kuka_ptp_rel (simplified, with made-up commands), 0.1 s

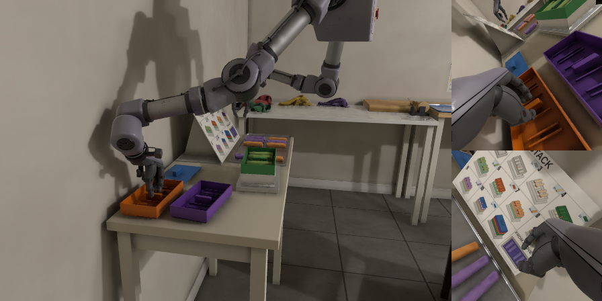R joints 2 18 104 36 -75 -30, 474 -309 128, -1 -2 -100, 83 56 -2, 13, tips 14 27 125, 22 66 125, 5 43 74, -11 40 66, -27 37 60. L joints 28 31 45 64 -88 -108, 448 463 41, 0 0 -100, -15 99 0, 21, tips 15 -29 124, 22 -65 126, 5 -65 125, -11 -40 66, -27 -38 59. Torso joints 718. Base. Camera -129 1275 455, 38 -88 -29, -92 -39 0

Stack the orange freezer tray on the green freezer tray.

R: GRIP(13.4)
L: PTP_REL {A1 0.07, A2 -0.08, A3 -0.21, A4 -0.07, A5 0.10, A6 -0.13}
